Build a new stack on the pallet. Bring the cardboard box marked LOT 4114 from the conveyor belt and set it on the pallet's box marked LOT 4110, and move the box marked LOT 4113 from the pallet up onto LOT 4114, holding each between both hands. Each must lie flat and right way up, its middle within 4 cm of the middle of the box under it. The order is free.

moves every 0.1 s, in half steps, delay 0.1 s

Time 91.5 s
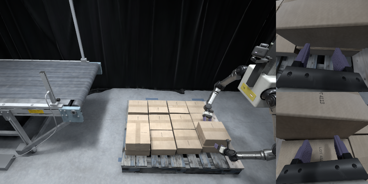C537 R697827549482550415406466501060e751764643 L696828475482549585594533500060e766755416

R499500476 L500500526
R502500481 L501500518
R500500484 L501500518
R501500483 L500500523
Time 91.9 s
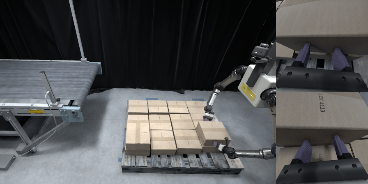C537 R697828544481550415406466501060e749765640 L696827479482550585594533500060e765755417

R501500480 L500500523
R501496480 L499498524
R500490477 L500490526
R500472474499500502500 L499474527
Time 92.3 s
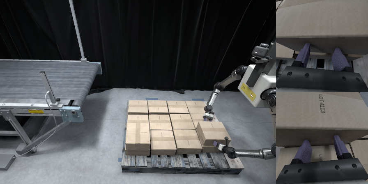C537 R697827544481550416406466501060e749765640 L696827480482550585594533500060e765755416

R499450469 L497452526
R496424463 L494428523
R494406459 L493408522
R491396457 L490400520
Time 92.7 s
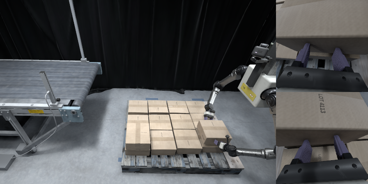C537 R697820544481551416406466501060e748763644 L696819480482551584594534500060e766750411

R488396457 L487398520
R481398460 L480400519
R473404461 L471406520
R465424460 L465426518
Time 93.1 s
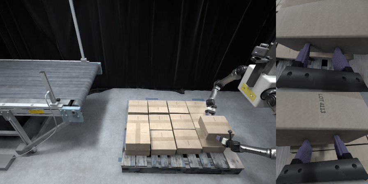C537 R694800542481551416406466501060e749762646 L694799478482551584594534500060e764739402

R463446460 L464450517
R469468462496496502500 L468472518504498501500
R478482467 L478486521
R491492470496498499500 L490494525
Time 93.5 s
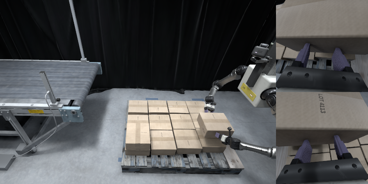C537 R687789540481551416406465500060e743761645 L687789476482551584594534500060e761734399

hold
hold
hold
hold
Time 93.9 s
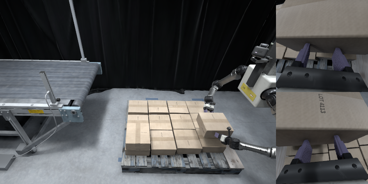C537 R686789539481551416406466500060e742761644 L686788476481551584594534500060e760734399

B501500500
L499498527 B504500500
B511500500
B519500500
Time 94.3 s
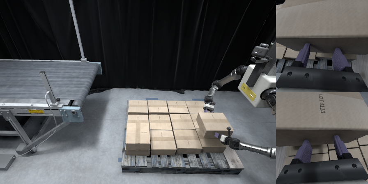C537 R685789539481551416406466500060e741761644 L685788475481551584594534500060e759734399

B527500500
B535500500
B542500500
B549500499
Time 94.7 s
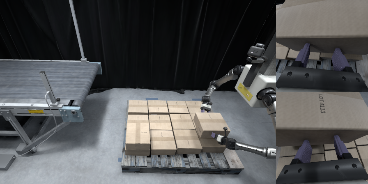C537 R676789539482551416406466500060e731761644 L676789475481551584594534500060e749734399

B555500499
B560500500
B565500500
B569500500
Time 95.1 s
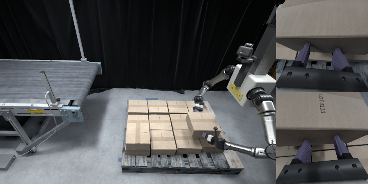C537 R654789540481551416406466500060e710761644 L654789476482551584594534500060e727734399

B572500499
B574500499
B575500499
B576500500
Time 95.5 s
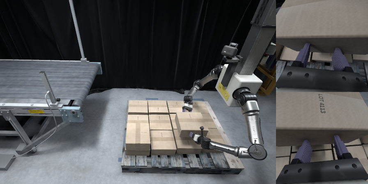C537 R624789540481551416406466500060e681761644 L624788476482551584594534500060e698734399

B576500500
B575500500
B572500500
B569501500
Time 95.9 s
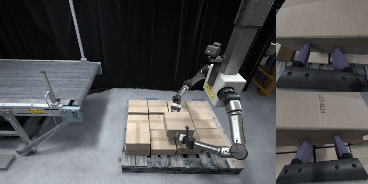C537 R593789540481551416406466500060e650761644 L592788476482551584594534500060e667734399

B566501499
B561500499
B556500500
B550500500
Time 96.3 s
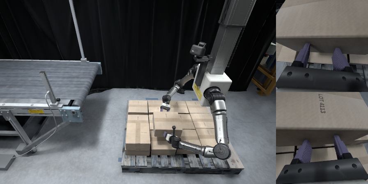C537 R565789540481551416406466500060e623761644 L565788476482551584594534500060e639734399

B544500500
B536500500
B529500500
B521500500
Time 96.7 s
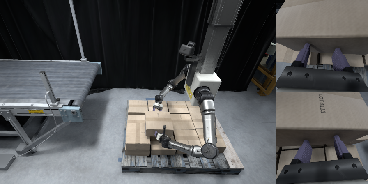C537 R546789540481551416406466500060e604761644 L546788476482551584594534500060e621734399

B513500500
hold
hold
hold
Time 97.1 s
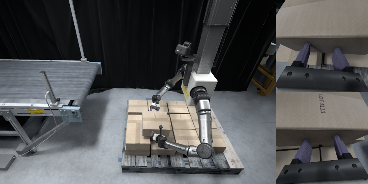C537 R540789540481551416406466500060e598761645 L539788476482551584594534500060e614734399

hold
hold
hold
hold
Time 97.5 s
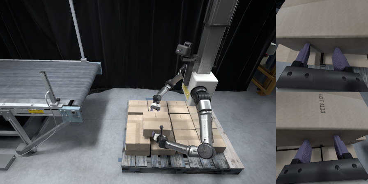C537 R541789540481551416406466500060e598761645 L541788476482551584594534500060e615734399

hold
hold
hold
hold
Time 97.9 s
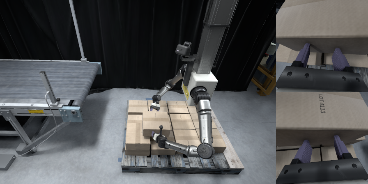C537 R541789540481551416406466500060e598761645 L541788476482551584594534500060e615734399

hold
R497494472 L495496526
R479494468 L477498523
R456494465 L455498518
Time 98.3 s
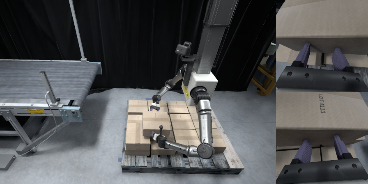C537 R541789540481551416406466500060e598761644 L540788476482551584594534500060e614735399

R429492461 L428498514
R410494459 L409498512504498501500
R404494457496498502500 L403498510
R407496457 L407500508
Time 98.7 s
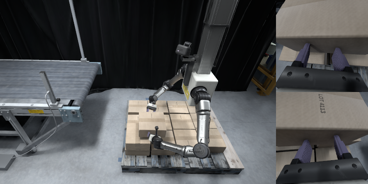C537 R528789538482551416406466500060e589761639 L528789474482551584594533500060e607739403

R415498456 L415504507
R422502456497498500500 L423506508
R429502457 L427508509
R437504458 L434510509
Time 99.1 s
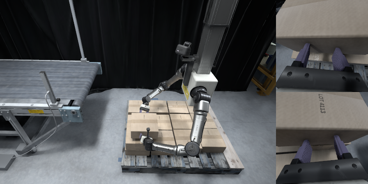C537 R511791534482551416406466499060e577760630 L511790470481551584594533501060e595744410

R451506459 L449510513
R468506460 L465510516
R485504460 L482510519
R494502462 L491510524
